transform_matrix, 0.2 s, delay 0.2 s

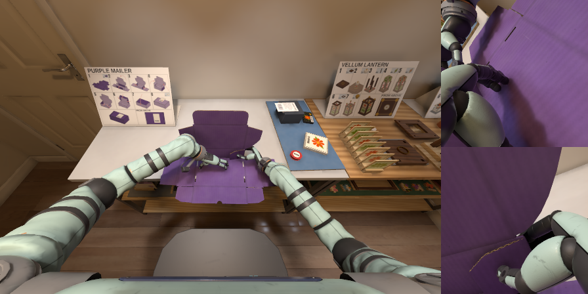R 495 -84 847, 20 92 -35, 98 -22 0, 7, tips 13 30 102, 18 50 105, 3 51 104. L 440 35 805, 7 -1 -100, 1 100 -1, 81, tips 13 20 97, 17 -99 98, 2 -99 97. Base. Head 0 49. Camera 106 2 1412, 60 0 -80, 0 -100 0
right matrix: 0.075 0.976 0.203 0.495 0.339 -0.217 0.915 -0.084 0.938 0.001 -0.347 0.847; gripper: 0.007; thumb: 0.013 0.030 0.102; index: 0.018 0.050 0.105; middle: 0.003 0.051 0.104
left matrix: -0.997 0.009 0.073 0.440 0.008 1.000 -0.013 0.035 -0.073 -0.013 -0.997 0.805; gripper: 0.081; thumb: 0.013 0.020 0.097; index: 0.017 -0.099 0.098; middle: 0.002 -0.099 0.097
base: 0.000 0.000 0.000
head: 0.001 0.849

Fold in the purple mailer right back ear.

right matrix: 0.070 0.980 0.187 0.492 0.333 -0.200 0.922 -0.086 0.940 -0.002 -0.340 0.846; gripper: 0.006; index: 0.018 0.050 0.104; middle: 0.003 0.051 0.103
left matrix: -0.998 0.009 0.065 0.439 0.010 1.000 0.015 0.035 -0.065 0.015 -0.998 0.793; thumb: 0.013 0.018 0.098; index: 0.018 -0.096 0.099; middle: 0.003 -0.098 0.099
